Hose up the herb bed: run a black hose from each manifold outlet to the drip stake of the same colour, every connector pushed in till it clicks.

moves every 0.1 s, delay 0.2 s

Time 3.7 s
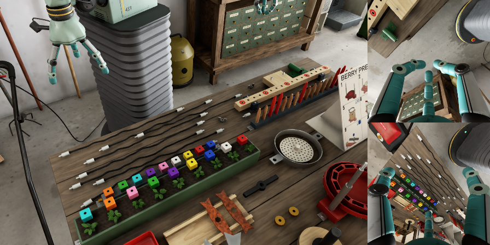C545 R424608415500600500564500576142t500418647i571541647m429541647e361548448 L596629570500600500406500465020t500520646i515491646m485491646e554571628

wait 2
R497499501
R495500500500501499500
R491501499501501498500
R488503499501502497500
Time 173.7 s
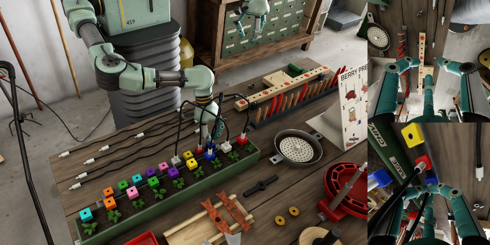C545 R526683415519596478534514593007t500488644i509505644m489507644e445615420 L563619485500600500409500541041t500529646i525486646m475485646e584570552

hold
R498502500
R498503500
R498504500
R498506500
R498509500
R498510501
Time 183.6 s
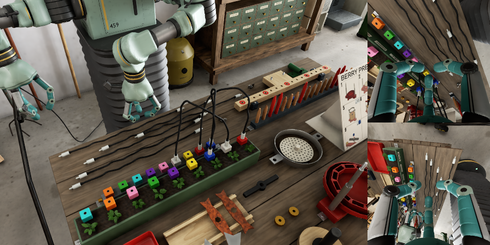C545 R396627388522597488491514599036t500474647i523513646m477513646e323586426 L464650408501600500458500591021t500519633i516490633m484491633e513583460

hold
hold
hold
hold
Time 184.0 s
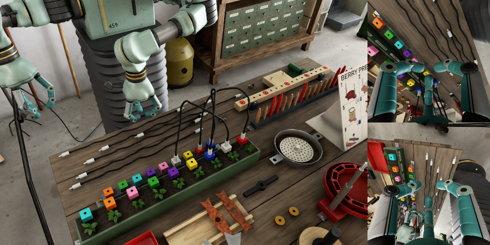C545 R400626390521597487490515598036t500474647i523513646m477513646e323586425 L467650409499600499458500591021t500519633i516490633m484491633e513583460

hold
hold
hold
hold
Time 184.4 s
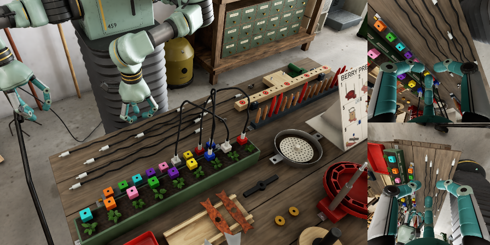C545 R396627389522597488491514599036t500474647i523513646m477513646e323586425 L464650408500600500459500591021t500519633i516490633m484491633e513583460

hold
hold
hold
L501506502
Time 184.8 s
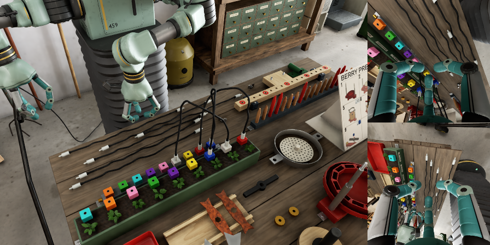C545 R398627389521597488490514598036t500474647i523513646m477513646e323586425 L465650408500600500458500591021t500519633i516490633m484491633e513583460

L502514502
L502529501
L502540500
L501549500
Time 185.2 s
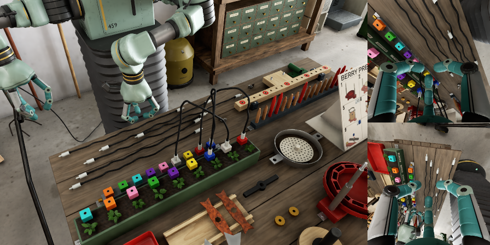C545 R397627389521597488490514598036t500474647i523513646m477513646e323586425 L465652408500600500459500591021t500519633i516490633m484491633e513586460

L501552500
L501552500
L501551501500499500500
L502543501
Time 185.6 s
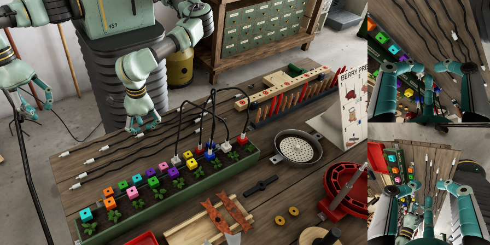C545 R397627389521597488490514598036t500474647i523513646m477513646e323586425 L465665407500600500458500591021t500519633i516490633m484491633e512593459

L501533501
L501520501
hold
hold
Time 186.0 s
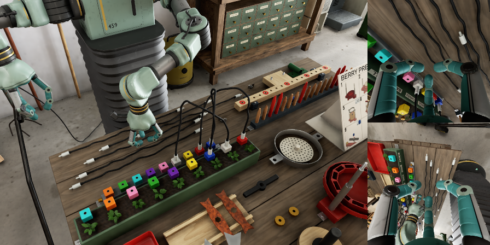C545 R397627389521597488490514598036t500474647i523513646m477513646e323586425 L466681407500600500458500591021t500519633i516490633m484491633e510604459

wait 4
L501498501
hold
hold
hold
R501498502500498500500 L501505501500502500500
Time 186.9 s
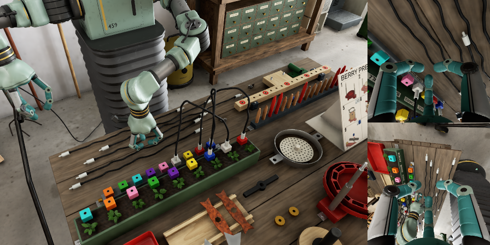C545 R397627389521597488490514598036t500474647i523513646m477513646e323586425 L466683407500600500458500591021t500519633i516490633m484491633e510605459

R501498502500495501500 L502513500500503500500
R501498501500491501500 L502526499500505500500
R500498501500487502500 L502534497500506500500e488527502
R500499501500485502500 L502535497500506500500e486529502
R500499501500485502500 L501532498499505500500
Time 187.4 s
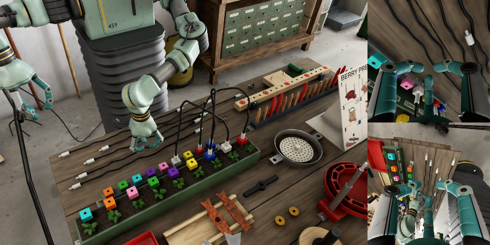C545 R398627389521597490483514597036t500474647i523513646m477513646e323586425 L466689406500600500461500592021t500519633i516490633m484491633e508609459

R500498501500487501500 L501526500
R501498502500489501500 L501522501
L500517501
L500512502
